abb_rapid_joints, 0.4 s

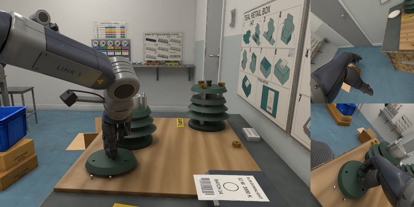R joints 101 54 -118 89 91 -55 -82, 325 -301 49, 0 0 -100, 39 92 0, 7, tips 15 34 124, 25 57 126, 6 54 124, -10 40 62, -21 40 56. L joints 17 9 1 118 11 -92 -14, 436 273 218, 0 0 -100, -100 0 0, 96, tips 15 12 123, 21 -106 124, 4 -106 125, -13 -107 122, -28 -104 102. Torso joints 688. Base. Camera 67 -813 321, 60 76 -25, 79 -62 0
T_ROB_R: MoveAbsJ [101.5,54.3,-117.6,89.3,91.4,-55.4,-82.0], vmax, fine, tool0;
T_ROB_R: g_MoveTo 7.3;
T_ROB_R: Set_thumb [14.6,33.5,124.1];
T_ROB_R: Set_index [25.5,57.3,125.8];
T_ROB_R: Set_middle [5.8,54.3,124.2];
T_ROB_R: Set_ring [-9.8,40.0,61.7];
T_ROB_R: Set_little [-20.9,39.9,55.6];
T_ROB_L: MoveAbsJ [17.2,8.9,1.0,118.4,10.6,-91.7,-14.4], vmax, fine, tool0;
T_ROB_L: g_MoveTo 96.0;
T_ROB_L: Set_thumb [15.0,12.0,123.1];
T_ROB_L: Set_index [21.1,-105.7,124.2];
T_ROB_L: Set_middle [4.0,-106.2,125.3];
T_ROB_L: Set_ring [-12.6,-106.9,121.5];
T_ROB_L: Set_little [-28.2,-104.4,102.2];
Set_torso [687.6];
Set_base [0.0,0.0,0.0];

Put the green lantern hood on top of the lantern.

T_ROB_R: MoveAbsJ [101.8,63.5,-112.0,101.7,94.9,-59.9,-72.1], vmax, fine, tool0;
T_ROB_R: g_MoveTo 0.0;
T_ROB_R: Set_thumb [18.5,60.7,113.1];
T_ROB_R: Set_index [20.5,41.3,118.7];
T_ROB_R: Set_middle [5.3,43.7,118.0];
T_ROB_R: Set_ring [-9.7,40.9,57.3];
T_ROB_R: Set_little [-21.2,40.7,52.5];
T_ROB_L: MoveAbsJ [17.2,8.8,1.0,118.3,10.7,-91.6,-14.5], vmax, fine, tool0;
Set_base [0.1,0.0,0.0];
